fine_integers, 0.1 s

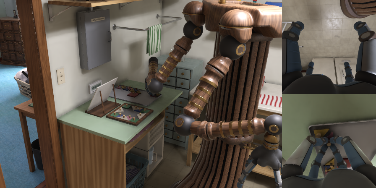R 222 -670 33, 0 0 -100, 100 -5 0, 14, tips 0 -17 179, 17 0 179, 0 16 179, -17 0 179. L 80 622 137, 0 0 -100, 0 -100 0, 195, tips 0 110 179, 110 0 179, 0 -110 179, -110 0 179. Base. Camera 823 1430 959, -21 -89 -39, -97 23 1
22153,-66957,3281,22764,21623,-5,1416,0,-1726,17850,1729,-13,17890,31,1650,17913,-1692,-28,17911,7965,62201,13671,31395,-8,-8,19540,0,10969,17886,10983,-1,17879,-1,-10980,17881,-10984,-1,17879,0,0,0

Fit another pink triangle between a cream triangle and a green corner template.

22167,-66953,3308,22758,21628,-3,0,0,-1326,17850,1229,-13,17891,31,1050,17913,-1092,-28,17911,7954,62180,13682,31394,-8,-8,19540,0,10969,17886,10983,-1,17879,0,-10980,17881,-10984,-1,17878,-4,5,2
